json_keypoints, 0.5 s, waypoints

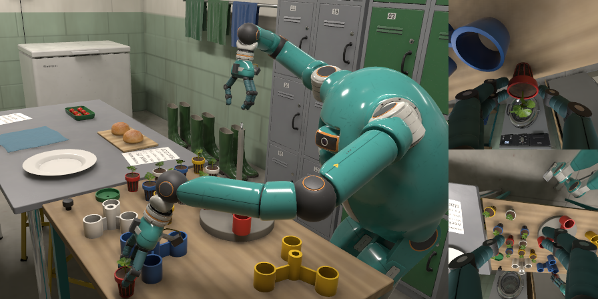R 383 -263 304, 13 11 -98, -63 77 0, 61, tips 0 -40 145, 12 38 146, -12 38 146. L 716 327 58, 45 5 -89, -8 100 1, 46, tips 0 32 146, 12 -32 147, -12 -31 147. Base. Camera 616 1172 675, -13 -93 -35, -99 12 3
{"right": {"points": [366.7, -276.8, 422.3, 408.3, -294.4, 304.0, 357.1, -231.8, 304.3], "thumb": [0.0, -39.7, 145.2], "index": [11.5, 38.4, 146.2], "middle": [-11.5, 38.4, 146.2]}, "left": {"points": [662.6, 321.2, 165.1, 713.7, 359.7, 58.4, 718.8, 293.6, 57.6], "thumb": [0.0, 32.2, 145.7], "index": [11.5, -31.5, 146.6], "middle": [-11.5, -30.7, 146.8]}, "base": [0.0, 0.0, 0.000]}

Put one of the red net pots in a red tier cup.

{"right": {"points": [366.6, -276.0, 422.2, 408.7, -294.2, 304.1, 357.1, -231.4, 304.0], "thumb": [0.0, -40.0, 145.2], "index": [11.5, 39.4, 146.5], "middle": [-11.5, 39.4, 146.5]}, "left": {"points": [651.7, 323.1, 208.1, 706.2, 348.4, 101.3, 705.3, 298.8, 100.6], "thumb": [0.0, 22.1, 143.4], "index": [11.5, -23.2, 145.5], "middle": [-11.5, -23.6, 145.7]}, "base": [0.0, 0.3, 0.000]}
